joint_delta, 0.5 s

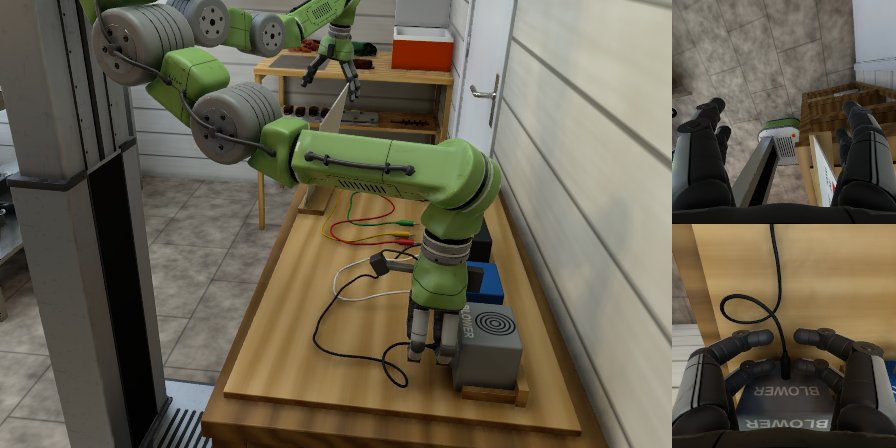R joints 17 25 22 46 139 118 31, 569 -354 41, -6 -1 -100, -3 100 0, 19, tips 18 -17 131, 18 18 130, -18 17 131, -18 -18 130. L joints 57 -4 68 46 117 136 -127, 298 612 168, -14 14 -98, 95 -25 -17, 126, tips 18 74 147, 18 -74 147, -18 -74 147, -18 74 147. Torso joints 829. Base. Camera 515 -992 535, -10 89 -44, 99 13 3

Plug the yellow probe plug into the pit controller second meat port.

R476432600545425623426499t500500500i500500500m500500500r500500500 B500500500
